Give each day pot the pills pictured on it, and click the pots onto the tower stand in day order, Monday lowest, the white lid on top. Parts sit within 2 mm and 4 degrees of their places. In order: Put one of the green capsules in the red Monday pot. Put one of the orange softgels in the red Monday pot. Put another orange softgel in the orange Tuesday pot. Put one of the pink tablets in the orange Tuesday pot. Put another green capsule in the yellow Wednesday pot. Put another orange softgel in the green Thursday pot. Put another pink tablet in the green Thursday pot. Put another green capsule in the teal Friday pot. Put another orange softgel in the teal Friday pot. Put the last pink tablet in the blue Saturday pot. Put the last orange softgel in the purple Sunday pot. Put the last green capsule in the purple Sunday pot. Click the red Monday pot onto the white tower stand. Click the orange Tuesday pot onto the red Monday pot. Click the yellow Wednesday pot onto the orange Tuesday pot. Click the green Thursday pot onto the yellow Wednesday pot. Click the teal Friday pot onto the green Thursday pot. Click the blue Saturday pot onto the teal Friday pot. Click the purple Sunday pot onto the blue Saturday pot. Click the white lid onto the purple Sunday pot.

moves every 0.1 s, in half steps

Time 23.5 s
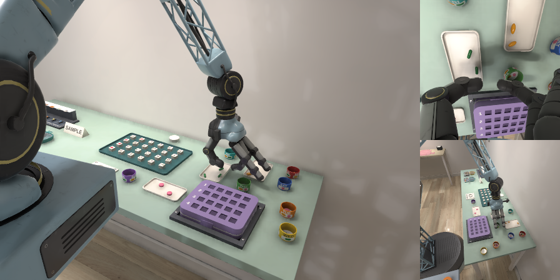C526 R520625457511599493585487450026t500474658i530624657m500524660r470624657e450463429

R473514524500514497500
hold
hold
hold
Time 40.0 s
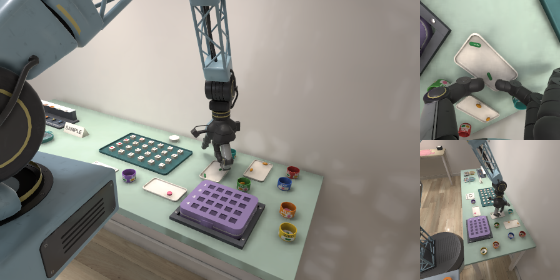C526 R517630471508600502471500596018t500478658i530623659m500519660r470625657e485461415

R499532499t500503500m500495500
R499526499t500503500m500495500
R500516500t500503500m500495500
Rt500504500m500495500
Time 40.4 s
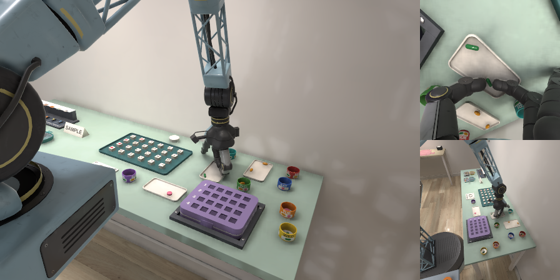C526 R517635471508600502471500596011t500480658i530623659m500514660r470625657e485465418

Rt500504500m500495500
Rt500504500m500495500
Rt500504500m500495500
Rt500505500
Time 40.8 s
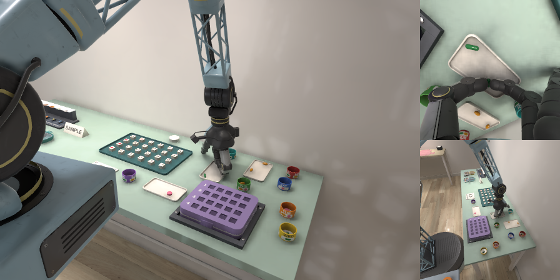C526 R517635471509600502472500596001t500485658i530623659m500509660r470625657e485465418

Rt500501499i500501499m500498499r500499501
Ri500498502m500498498r500495504
Ri500496503r500494505
Ri500496503r500493506
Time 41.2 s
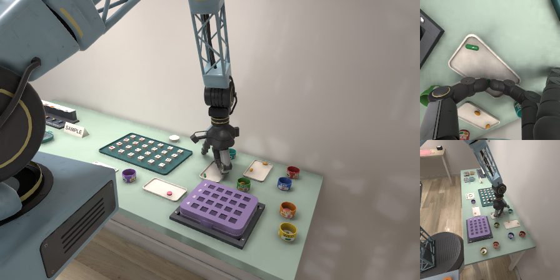C526 R517635471509600502472500596001t500485658i530619662m500509660r470620660e485465418

Ri500497502r500494505
R500496500500498500500t500502499m500498499r500494505
R501484501500496500500i500501499r500494505
R504468513500488500500r500495503
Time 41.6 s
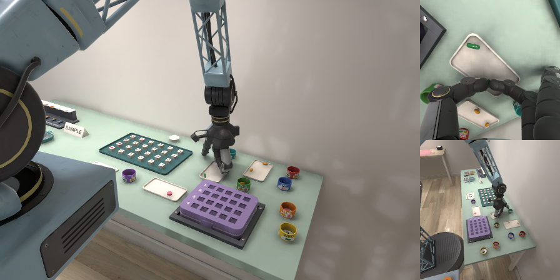C526 R517633471508600503470500595001t500485658i530613667m500509660r470613666e486464417

R510452535500470500500r500497502
R517452562500448500500
R527468583499428499500i500504497
R528490593499418499500
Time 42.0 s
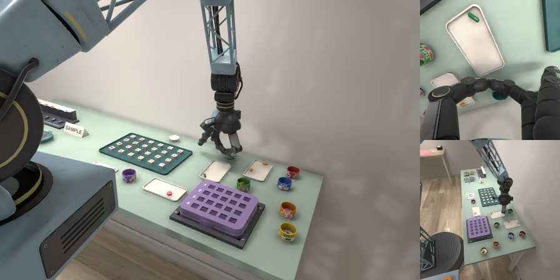C526 R521625485507600505435501576001t500485658i530613667m500509660r470611667e491463413

R527502586500426500500
R521508566501442501500
R511516540501466501500
R503522517500484500500
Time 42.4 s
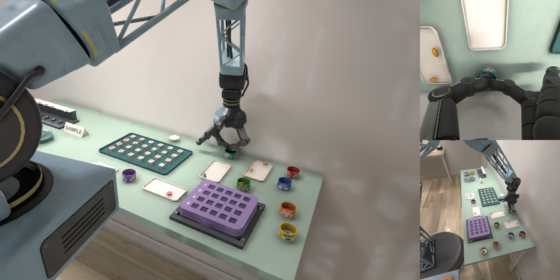C526 R524627497504600507412500548001t500485658i530615665m500509660r470611667e501474413

R500516506
hold
R500500500503502500500
hold
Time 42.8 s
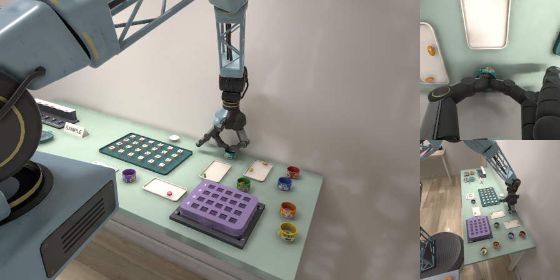C526 R524628497504600508412500548001t500485658i530615665m500509660r470611667e502476414

hold
Rt500501499i500501499
Rt500501500i500501500m500499500
R503490497500498500500t500499500m500501500
R510476496501494499500i500501499
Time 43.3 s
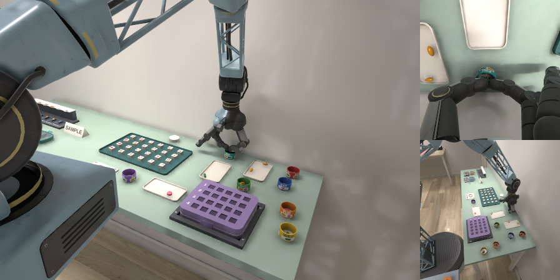C526 R524628497504600508412500547001t500485658i530614666m500509660r470611667e502475413

R531458486503482497500t500498500m500502500
R555452476506468497500t500496500i500504497m500506500r500506496
R578466468511456497500t500493500i500506495m500510500r500509493
R589486462513450499500t500490500i500507494m500512500r500510492
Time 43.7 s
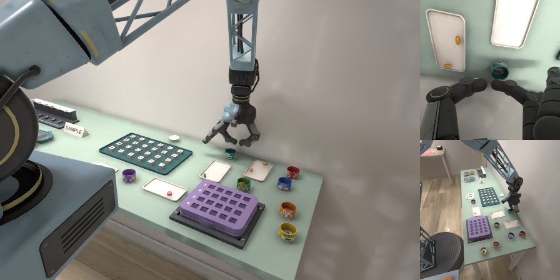C526 R534620493504599513404500529009t500481658i530618663m500514660r470616664e509471404

R592504459513448499500i500506495m500510501r500508494
R592520462513448499500t500496500
R586532465514452500500i500502498r500503498
R568534472511462500500m500501500
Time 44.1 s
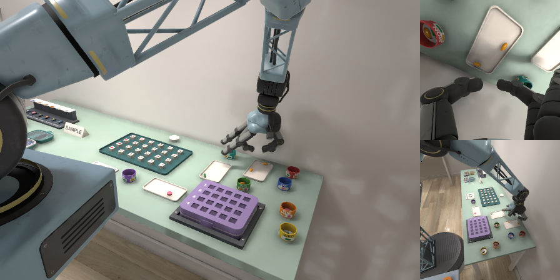C526 R552623486499597522400500493026t500474658i530624657m500523660r470624658e528479386

R544526482507476501500
R518514493504488501500i500504497
hold
Ri500504497
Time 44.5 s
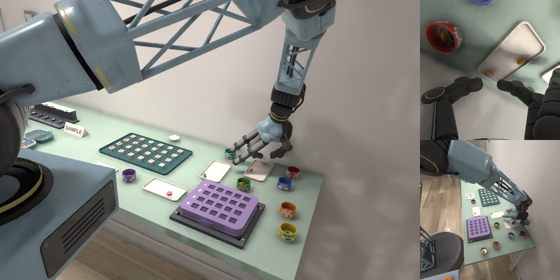C526 R558627483495597526402500481026t500474658i530624658m500524660r470624657e536486380

Ri500501499
R500502500t500502500m500498500
R500512500t500503499m500496498
R500522500t500509496i500498502m500485493r500495504
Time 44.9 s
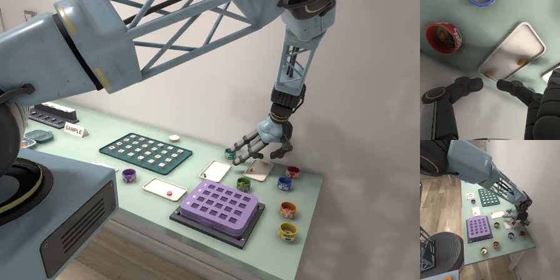C526 R558627483495597526402500481025t500475658i530623659m500523660r470624657e536486380

R499530501t500502500i500502498m500498500r500501500
R500530500t500506498i500501499m500491497r500498502
R500524500t500498502i500503497m500506504r500503498
R500514500i500504496
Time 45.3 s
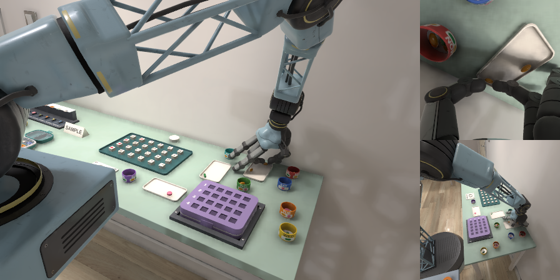C526 R558633483495597526402500482010t500480656i530621660m500514657r470623658e536490382

R496504499499498499500
R492500497497496500500
R486500497494492503500m500501500r500501499
R483502497496490504500
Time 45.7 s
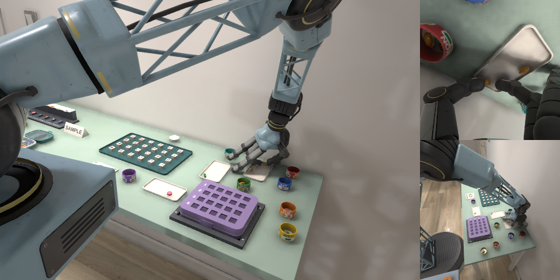C526 R557634483494597523402499479019t500478658i530622660m500520660r470623658e536491382

R482502496496490504500
R482502496494492503500r500502498
R486500497494492503500
R487500499494494503500
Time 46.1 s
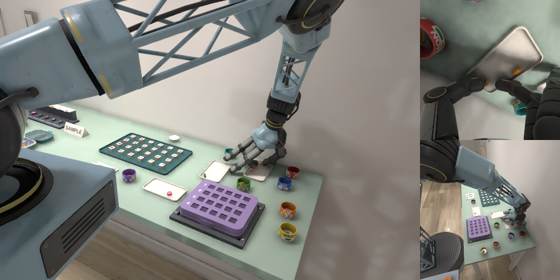C526 R553634482490598520404496472019t500478658i530622660m500520660r470623659e537492383

hold
hold
hold
Rt500502500i500503497m500498500r500502498
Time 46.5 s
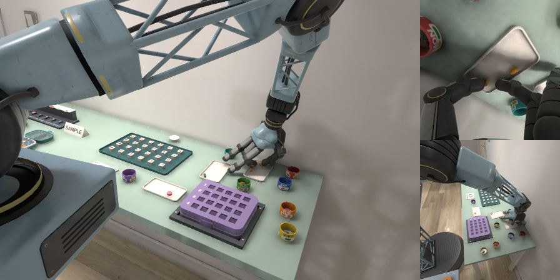C526 R552634482489598518404495471019t500478658i530622660m500520660r470623659e537492383

Rt500505500m500495500
R500500500
Rt500504500m500495500
Rt500504500m500495500
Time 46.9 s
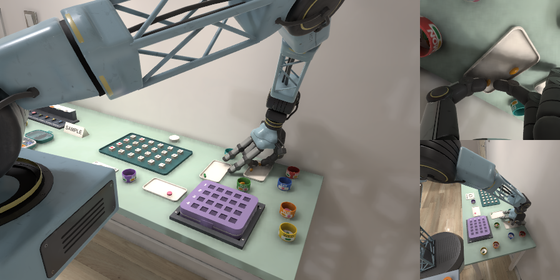C526 R552634482489598518404495472011t500481658i530621661m500516660r470622659e537492383

Rm500495500
R500500500t500504500m500495500
Rt500504500m500495500
Rt500500499m500498499r500502498
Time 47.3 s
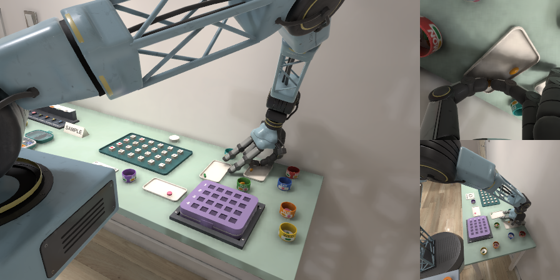C526 R552634482489598518404495472003t500485659i530621661m500511661r470622659e537492383

Rt500500498i500501499m500498498r500499500
Ri500499501r500498502
Rt500503499i500498502m500497499r500498502
Ri500498501r500499500
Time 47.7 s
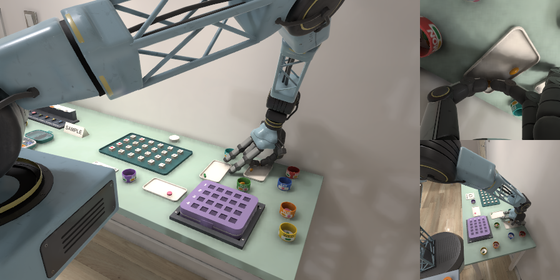C526 R552634482489598518404495472003t500484657i530619662m500510660r470618663e537492383

Rr500499500
Rt500502499i500499501r500499501
R500498500i500495504r500494504
R500484500
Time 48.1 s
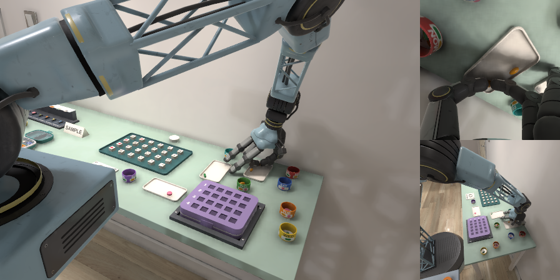C526 R553634482489598518404495472003t500485658i530617664m500511660r470616664e537492383

R496466501500502500500i500499501m500496498r500498502
R482452510499512499500i500501499r500498501
R462452518496526496500
R439470532493540496500i500502499r500502498
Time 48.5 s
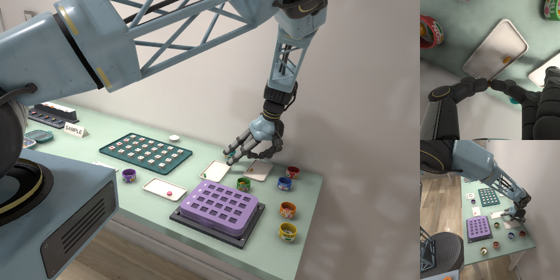C526 R549626484492598518402495480003t500485658i530614666m500511660r470609669e532484385

R426488540490548496500i500499500
R422498544489552494500
R419502544489556494500i500500499
R424506540489552497500
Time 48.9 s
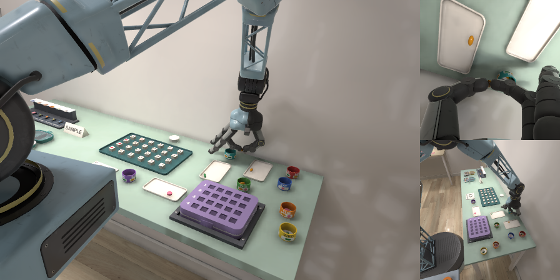C526 R534625492500599512401498516003t500485658i530609669m500511660r470611668e514475402

R448516527493536499500
R477522514496518499500
R494516503
hold
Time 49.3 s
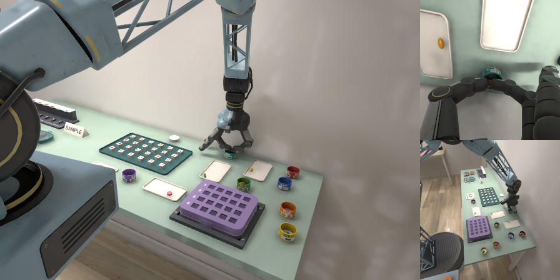C526 R527628495503600508406500533003t500485658i530610669m500511660r470611668e506476411

hold
hold
R500502500i500505497m500497499r500504497
R500500500t500501500i500502499m500499500r500501499
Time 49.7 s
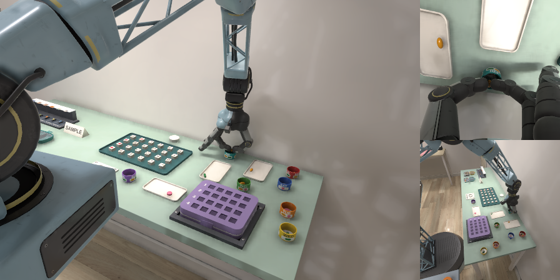C526 R527628496503600508406500533003t500485658i530611668m500511660r470611668e506476411

R499486496t500499500i500499500m500501500r500501500
R493466490499498501500
R476442470496494501500t500498500i500498502m500502500
R456430448493490501500t500496500i500504497m500505500r500507495
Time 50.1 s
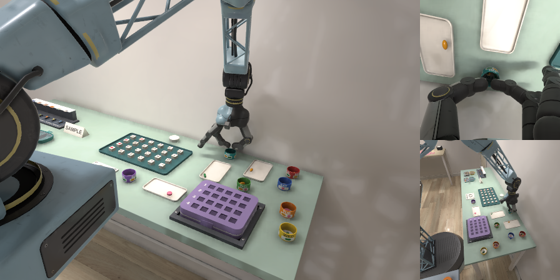C526 R525623493502600507405500531004t500484658i530610669m500511660r470611668e505471408

R435438421492486503500t500493500i500510493m500508500r500510493
R422460402489482503500t500491500i500512491m500510500r500510492
R417484394487480504500t500491500i500510492m500510500r500507494
R414494394484480504500t500494500i500506495
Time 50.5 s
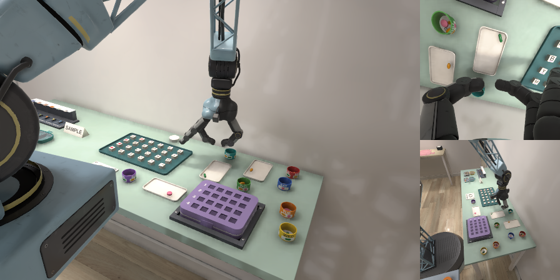C526 R511613475501600502402501520022t500476658i530621660m500521660r470620662e499456399

R412500392484480504500r500505496
R411502394484480501500t500499500r500504496
R411512391484480501500i500501499
R411524394484480501500i500501499
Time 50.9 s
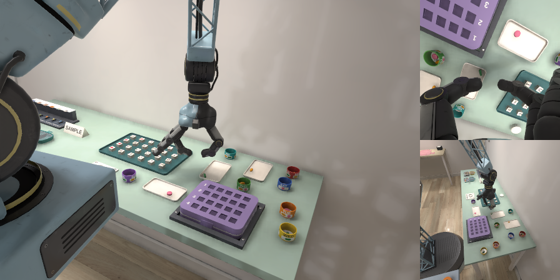C526 R493614453501600492400501506029t500473658i530624658m500525660r470623658e491447396

R417546400486480503500
R424562409487482501500
R443558429490488501500
R463542455493492501500
